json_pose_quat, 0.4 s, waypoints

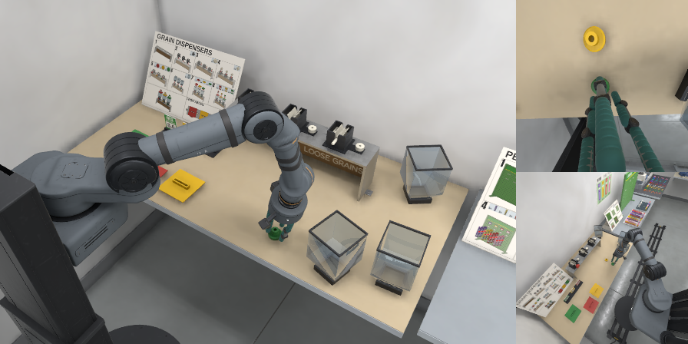R 469 -311 39, 13 24 -96, 51 -85 -14, 40. Base. Camera -335 -767 1164, 61 40 -69, 54 -84 -1
{"arm": {"position": [0.469, -0.311, 0.039], "rotation": [0.101, -0.956, -0.259, -0.095], "gripper": 0.040}, "base": [0.000, 0.000, 0.000]}

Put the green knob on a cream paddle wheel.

{"arm": {"position": [0.469, -0.311, 0.028], "rotation": [0.099, -0.956, -0.260, -0.098]}}
